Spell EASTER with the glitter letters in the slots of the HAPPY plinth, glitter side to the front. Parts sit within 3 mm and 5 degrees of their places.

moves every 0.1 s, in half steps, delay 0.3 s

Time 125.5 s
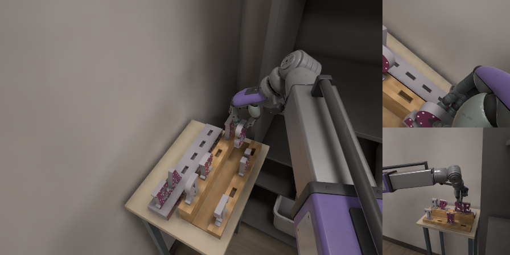C545 R525621370501600500413501550011t515534621i523561622m506560623r492528565l483531557e545572334

R394508469
R392508469t500512496r499501498
R402518472
R420536475
R445546482
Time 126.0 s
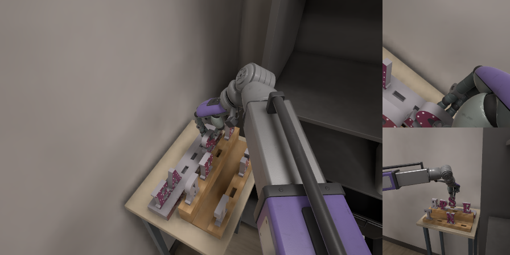C545 R499623363501600500413501550011t515534621i523561622m506560623r492528565l483531557e523574327

R473542492
R492528497
R499514498
hold
R502498499
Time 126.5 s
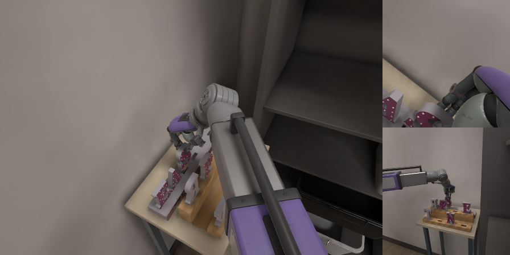C545 R485632359501600500414501550011t515534621i523561622m506560623r492529564l483531557e514582324

hold
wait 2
R499500498500498500500
R497504499500496500500
R497506499500494500500
R497508499
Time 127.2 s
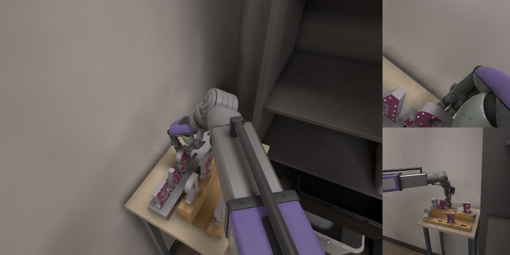C545 R485633359500600500413500550011t515534621i523561622m506560623r492529564l483531557e514582324

R499510498
R499512498
R502512499
R502510499
R502510499
